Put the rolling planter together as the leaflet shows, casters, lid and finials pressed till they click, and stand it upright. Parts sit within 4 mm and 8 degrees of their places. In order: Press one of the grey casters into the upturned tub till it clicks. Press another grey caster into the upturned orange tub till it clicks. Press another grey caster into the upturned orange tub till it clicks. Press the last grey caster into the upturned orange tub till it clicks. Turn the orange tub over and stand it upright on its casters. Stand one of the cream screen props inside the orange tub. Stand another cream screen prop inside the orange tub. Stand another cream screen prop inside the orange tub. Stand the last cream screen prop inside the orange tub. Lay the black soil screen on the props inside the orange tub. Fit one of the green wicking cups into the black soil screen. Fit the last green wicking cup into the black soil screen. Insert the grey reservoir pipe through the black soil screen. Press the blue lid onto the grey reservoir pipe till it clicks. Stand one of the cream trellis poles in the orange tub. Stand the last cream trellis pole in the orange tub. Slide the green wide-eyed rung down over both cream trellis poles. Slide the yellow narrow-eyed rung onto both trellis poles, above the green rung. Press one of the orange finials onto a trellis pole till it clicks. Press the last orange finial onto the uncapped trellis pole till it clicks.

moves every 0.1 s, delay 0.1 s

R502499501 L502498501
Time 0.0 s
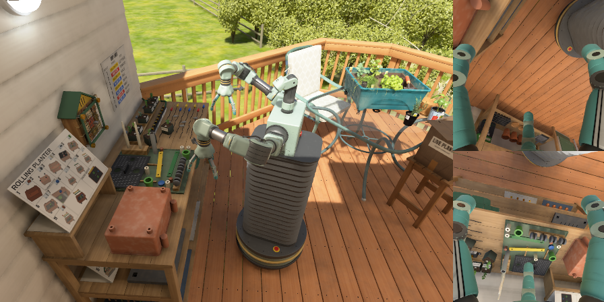C538 R501696608500600500465500406142t500418647i571541647m429541647e528663668 L478721500500600500534500594142t500582647i571459647m429459647e535662459

B501502501
B502505502
L501499499 B504511504
B506517507
B508523509
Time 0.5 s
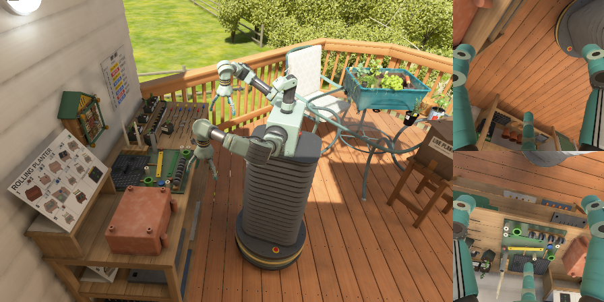C538 R499696606500600500466500406142t500418647i571541647m429541647e526663665 L477721497500600500534500594142t500582647i571459647m429459647e534662456

B510528511
B511533513
B513537515
B515541516
B516546518
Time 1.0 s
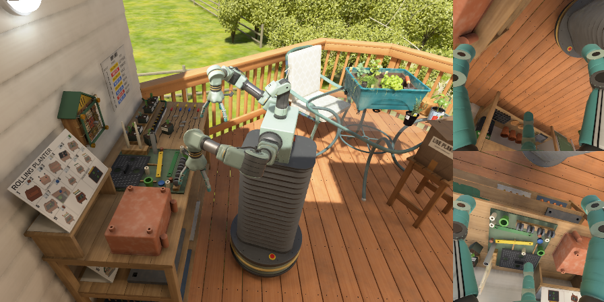C538 R484696584500600500471500404142t500418647i571541647m429541647e508663644 L468721474500600500528500596142t500582647i571459647m429459647e527662436

B517550520
B518553521
B519556522
B519559523
B520561524
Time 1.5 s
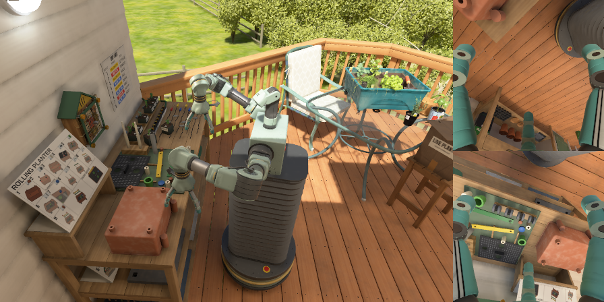C538 R467696554500600500478500402142t500418647i571541647m429541647e489663620 L459721444500600500521500598142t500582647i571459647m429459647e522662413

B521562525
B521562525
B521563525
B522563525
B522562525
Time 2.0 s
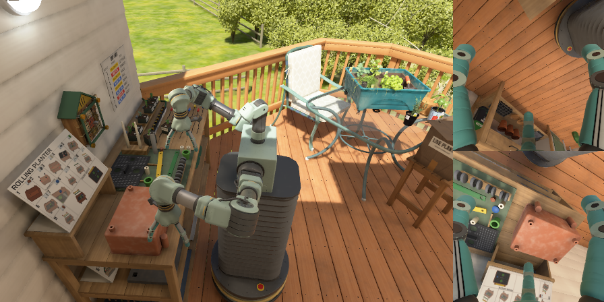C538 R449696514500600500488500401142t500418647i571541647m429541647e464663582 L451721403500600500512500599142t500582647i571459647m429459647e516662379

B521561524
B520560523
B519557523
B518554522
B517552521
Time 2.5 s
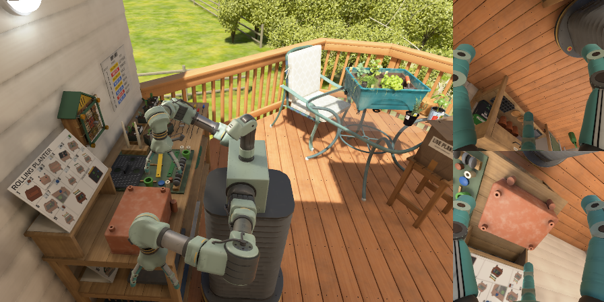C538 R433696470500600500497500400142t500418647i571541647m429541647e440663536 L446721360500600500502500600142t500582647i571459647m429459647e514662340

B517548519
B515544517
B514540516
B512535514
B511530512
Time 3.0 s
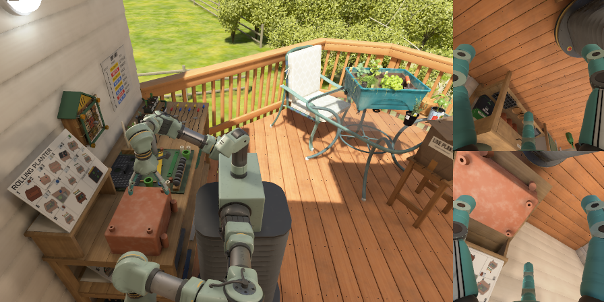C538 R425696441500600500504500400142t500418647i571541647m429541647e428663507 L445721332500600500496500600142t500582647i571459647m429459647e514662316

B509525510
B507520508
B505514506
B503508503
hold
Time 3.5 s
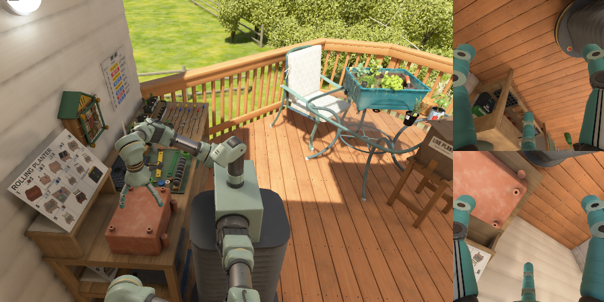C538 R423696428500600500507500400142t500418647i571541647m429541647e424663495 L445721320500600501493499600142t500582647i571459647m429459647e515662306

L501498503
hold
R501499500
hold
hold
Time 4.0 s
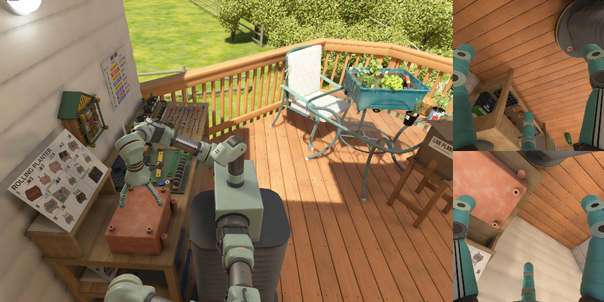C538 R423696429500600500507500400142t500418647i571541647m429541647e424663494 L445721321500600500493500600142t500582647i571459647m429459647e514662306

hold
hold
hold
hold
hold
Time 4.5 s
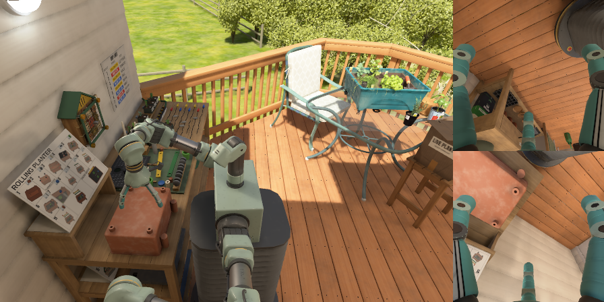C538 R423696429500600500507500400142t500418647i571541647m429541647e424663494 L445721321500600500493500600142t500582647i571459647m429459647e514662306

hold
hold
hold
L501499500500499501500
L501501499500499502500
L501503497501498504500
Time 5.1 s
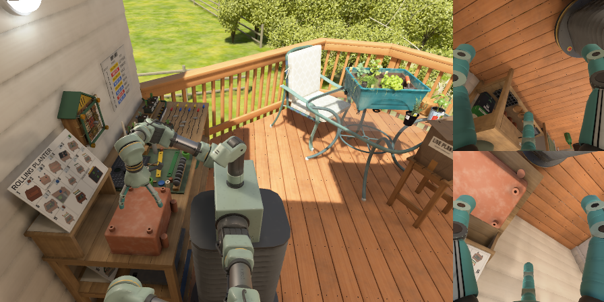C538 R423696429500600500507500400142t500418647i571541647m429541647e424663494 L445721320500600500493500600142t500582647i571459647m429459647e515663305

L501505496502498505500
L500506495502497506500
L498508495502497507500e507524490
L495509495502497508500e506530488
L493511497503497509500
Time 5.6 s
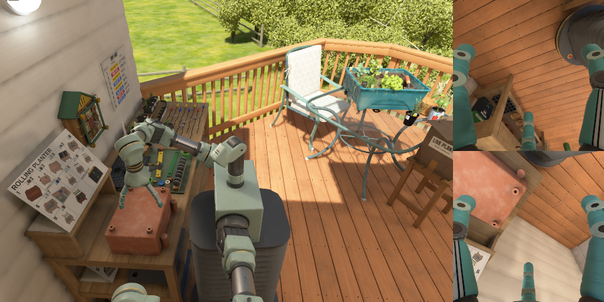C538 R423696429500600500507500400142t500418647i571541647m429541647e424663494 L444724318491600503489496599142t500582647i571459647m429459647e519672301

L489512499504497511500
L486513502504498512500e500540488
L481512506504499512500e495543488
L477511510504500513500e489547489
L472509515504500514500e483547491
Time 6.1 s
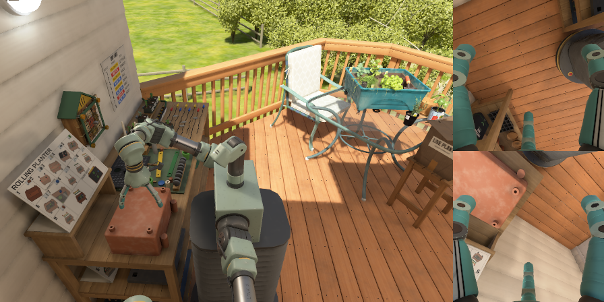C538 R423696429500600500507500400142t500418647i571541647m429541647e424663494 L437730318475596508487488598142t500582647i571459647m429459647e519689296

L467506521504501514500e476546493
L462503528505502514500e468544496
Re500500498 L459501534506503513500e461541499
L456498540507504512500e453538502
L455497547508505509500e443533507
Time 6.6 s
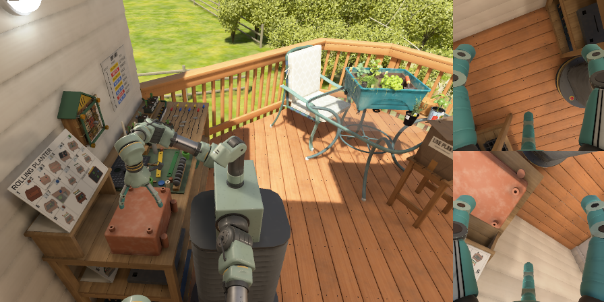C538 R423696429500600500507500400142t500418647i571541647m429541647e424663494 L421733328456589516493478597142t500582647i571459647m429459647e505707295

L455497554509505504500e435529512
L458499560510506498500e429520518
L462500565509506492500e425512524
L467501568507506488500e425500529
L473499569504506485500e425492535
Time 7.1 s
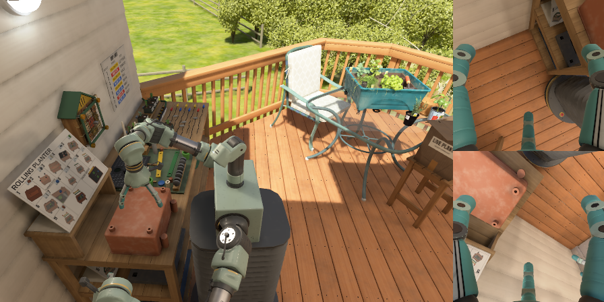C538 R423696429500600500506500400142t500418647i571541647m429541647e423662494 L402733353459585532500465594142t500582647i571459647m429459647e475715303

L479496568500506484500e431485538
L485493565497506484500e434479543
L489490561494505485500e441472544
Re500501499 L493490557492504487500e449469546
L496486552490502489500e455465547
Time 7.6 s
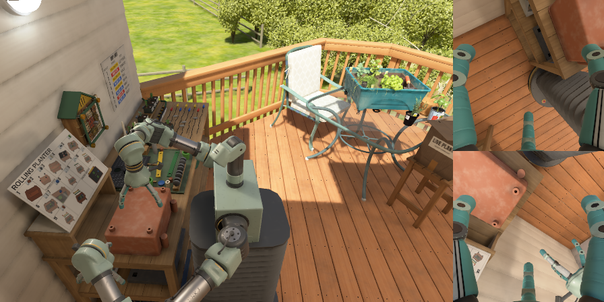C538 R423696429500600500507500400142t500418647i571541647m429541647e424662494 L394732381483593533500467594142t500582647i571459647m429459647e448705320

L499486546488501490500e463465545
L501485540487500492500e468464546
L502485535487499493500e476465541
L502486530488499495500
L503486525489498496500
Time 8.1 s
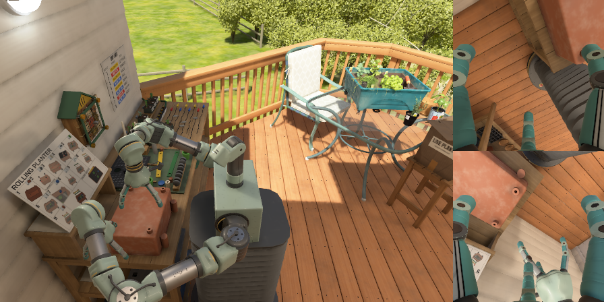C538 R423696429500600500507500400142t500418647i571541647m429541647e424662494 L394726399497599515497485599142t500582647i571459647m429459647e435690339

L503488520490498498500
L503489516491498499500
L503491512493498499500
L502493508495498499500
L502496505
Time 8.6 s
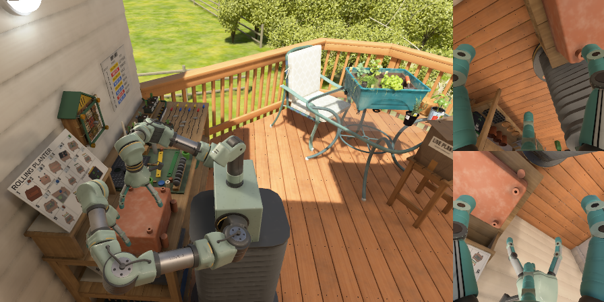C538 R423696429500600500507500400142t500418647i571541647m429541647e424662494 L394722405500600502494498600142t500582647i571459647m429459647e432683348

hold
hold
hold
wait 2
L502497501
hold
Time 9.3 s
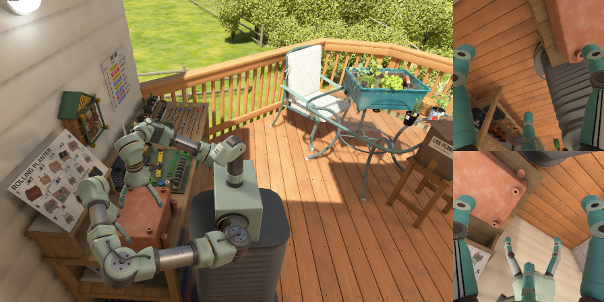C538 R423696429500600500507500400142t500418647i571541647m429541647e424662494 L394721406501600500493500600142t500582647i571459647m429459647e431681350

hold
hold
R502503509500495500500t500502500i498499500m502499500 L502499504503499500500t500497500i498501500m502501500
R503508518500490500500t500511500i491495500m509495500 L502501508506497500500t500489500i490506500m510506500
R503513529500484500500t500512500i490494500m510494500 L502505510510494499500t500488500i490506500m510506500
R503517537500479500500t500510499i491495499m509495499 L502510511513492499500t500490500i491505500m509505500
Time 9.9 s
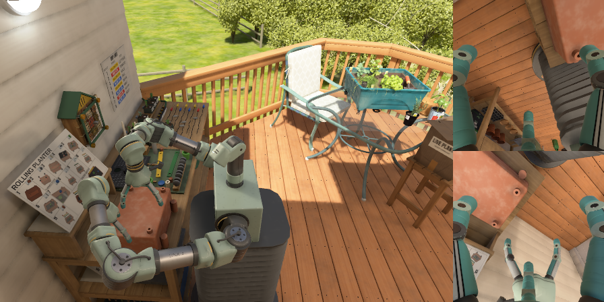C538 R423697431500600500511500401139t500422647i567539647m433539647e423663497 L395721407500600503492497600139t500577647i567461647m433461647e431682349

R503522546500474500500t500507499i491495499m509495499 L502516509516490498500t500493500i491505500m509505500
R505526552500471500500t500505500i490494500m510494500 L502521507518489497500t500495500i490505500m510505500
R505528556500468500500t500505500i489494500m511494500 L501523504519489496500t500495500i491505500m509505500
R506529558500467500500t500506500i489494500m511494500 L501525502520489495500t500494500i491506500m509506500
R506529559500466500500t500508500i490494500m510494500 L502525501521489494500t500493500i491506500m509506500
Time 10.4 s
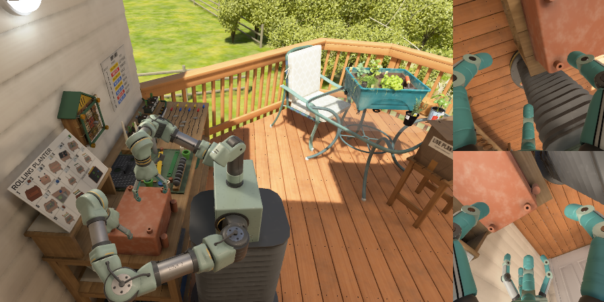C538 R424708453500600500552500415101t500437646i549528647m451528647e424672522 L395730412502596529476472593104t500563647i550471647m450471647e432703341

R506529559500466500500t500508500i490494500m510494500 L502525500521488494500t500492500i490506500m510506500
R505529559501466500500t500509500i490494500m510494500 L502525500520489493500t500492500i490506500m510506500
R505530559501466500500t500509500i491494500m509495500 L501526500520489493500t500492500i491505500m509505500
R505531558501465500500t500509500i496497500m504497500 L501526500520490492500t500492500i495502500m505502500
R505531558500465500500t500512500i496498500m504498500 L501526499520490491500t500490500i496502500m504502500
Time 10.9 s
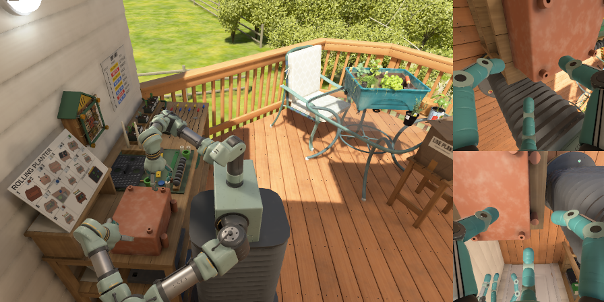C538 R425720476499600500585500447073t500449646i536520647m464521647e432679544 L395739413503584555459451577076t500552647i537479647m463479647e437721335

R505530558500466500500t500504500i499500500m501499500 L501526499520491491500t500499499i497502499m503502499
R505530558500466500500t500502500i493496499m507496499 L501527498520491491500t500496499i492505498m508505498
R506531557501466500500t500503500i499500500m501499500 L501527499520492490500t500495500i499500500m501500500
R505532556501465500500t500505500 L501526499520493489500t500495500i502499500m498499500
R505533555501465500500t500505500 L501526499521493489500t500500501i502499500m498499500
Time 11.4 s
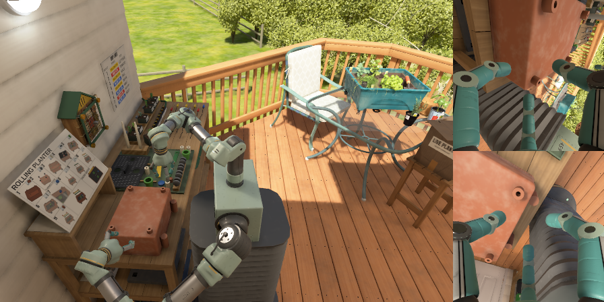C538 R427734501500600499600500496058t500458647i530517646m470517646e451689567 L395751413504563578442438553059t500543646i530482646m470482646e447741332

R505534555500465500500t500502499i497498499m503498499 L501527499521494489500t500498500i502499500m498499500
R505536554500465501500t500501500i501500500m499501500 L501527499520494488500
R505537553500465501500i501500500 L501527499520495488500
R504540550501466501500 L501526499520496488500
R504541545501467500500 L501526499520497488500
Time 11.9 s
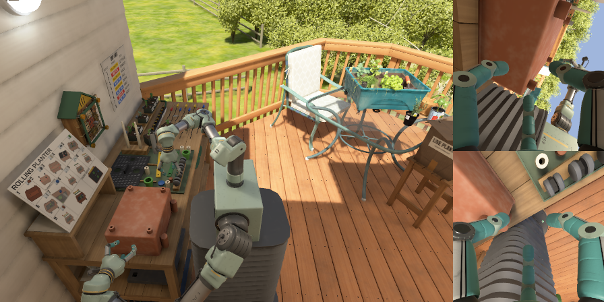C538 R429752528500600499586500551057t500463646i531518646m468518646e477701581 L395763413505533594426438526062t500539647i534481646m466481646e458760336

R503541535501470500500 L501524499518497488500
R503539525500474500500 L501522499516498489500
R502535515500479501500 L501520499515499490500
R502528508500484501500 L501517499513499492500
R501517503500490501500 L501512499509499494500
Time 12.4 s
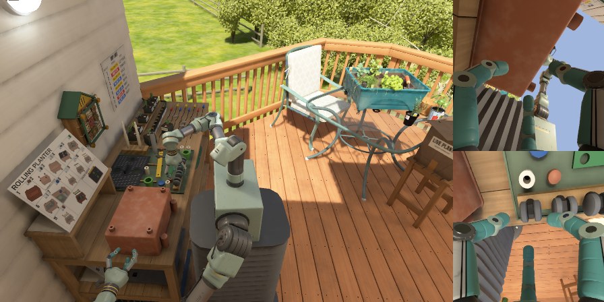C538 R429768540500600500561500579058t500463647i532518646m468519646e485705584 L395772413506509599416446510062t500539647i534481646m466481646e461768341

R501507500
hold
hold
hold
hold
R501498499
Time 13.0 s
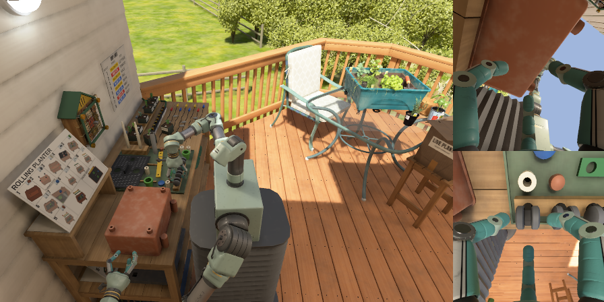C538 R429773541500600499554501584058t500463647i532518646m468519646e486706584 L395775413505501600414450505062t500539647i534481646m466481646e462770344

R502497498 L501499498
hold
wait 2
R499507499501500500500
R498516499
R498523499
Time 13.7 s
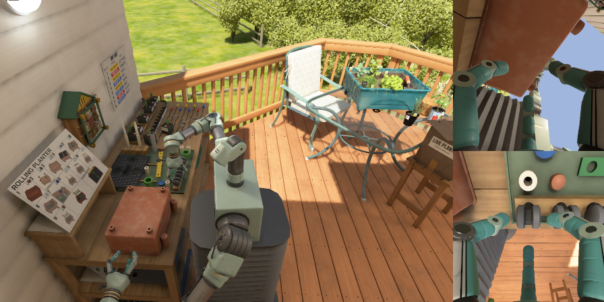C538 R429774541500600500554500584058t500463647i532518646m468519646e485706584 L395775413505501600414450505062t500539647i534481646m466481646e462770344

R499523499t500504500i497498500m503498500
R501518500t500505500i496498500m504498500
R501512500t500505500m504498500
Rt500505500i496498500m504498500
R501501499t500505500i496498500m504498500
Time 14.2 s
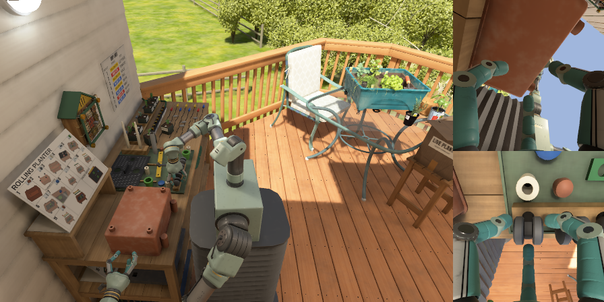C538 R429782541500600500554500584049t500468646i528516646m472517646e483708583 L395775413505501600414450505062t500539647i534481646m466481646e462770344

Rt500505500i496498500m504498500
Rt500499500i501500500m504498500
Rm504498500
Rm504497500
Rt500505499i495497499m503498499
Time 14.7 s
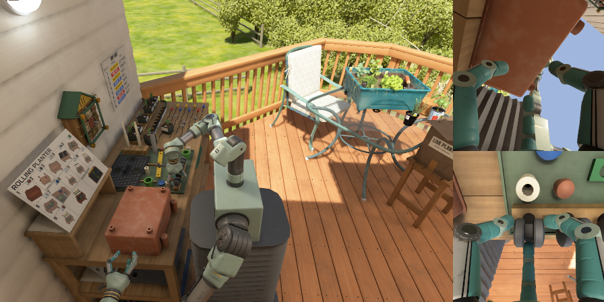C538 R429783541500600500554500584044t500469647i528516647m476514647e483708583 L395775413505501600414450505062t500539647i534481646m466481646e462770344

Rt500509498i491495497m506496497
Rt500511497i487493496m510495496
Rm510495496
hold
Ri489492496
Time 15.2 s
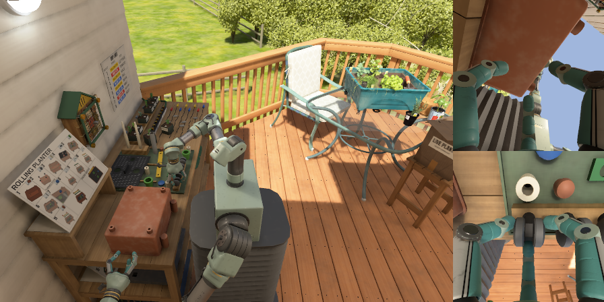C538 R429783541500600500554500584040t500472647i526516646m478512646e483708583 L395775413505501600414450505062t500539647i534481646m466481646e462770344

R501496499
R501491499
R501481499500498500500
R501471499500497500500
R500461498500493500500
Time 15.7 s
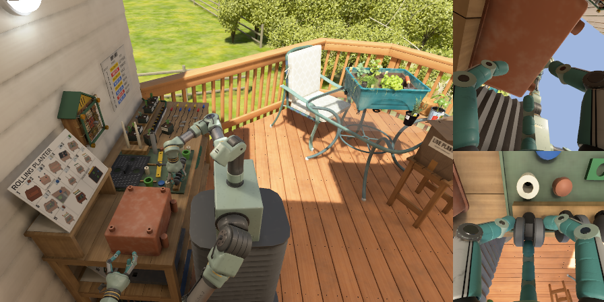C538 R429779541500600500553500585039t500472647i526516646m479512646e483707583 L395775413505501600414450505062t500539647i534481646m466481646e462770344

R499451496500488500500
R496444490500482500500i490491496m506498498
R491440482500479500500
R485443472500477500500e464478488
R479449461500477500500
